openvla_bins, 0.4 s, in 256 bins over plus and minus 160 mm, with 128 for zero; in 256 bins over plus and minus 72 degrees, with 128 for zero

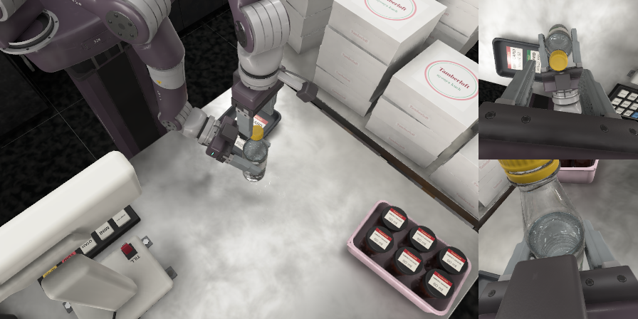R 49 -5 791, 88 45 18, -33 83 -45, 63. L 35 -82 659, 1 47 88, -63 69 -36, 60. Camera 811, -1 -47 -88

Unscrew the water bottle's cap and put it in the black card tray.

128 128 128 128 128 128 148 129 139 147 128 128 128 163
